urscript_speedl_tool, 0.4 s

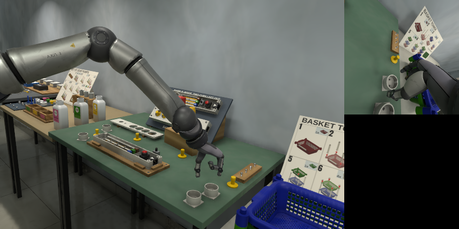R 132 364 694, -1 100 -1, 97 1 23, 38, tips 12 5 105, 12 73 106, 6 37 62, -8 34 55. Base. Camera 433, 1 26 97, 100 -5 0

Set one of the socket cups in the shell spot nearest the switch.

speedl(in_tool([-0.010, 0.008, 0.018, -0.01, 0.01, 0.09]), a=5)
rq_move(135)
set_thumb([0.000, 0.000, 0.000])
set_index([0.000, 0.000, 0.000])
set_middle([0.000, 0.000, 0.000])
set_ring([0.000, 0.000, 0.000])
set_base([0.000, 0.000, 0.000])
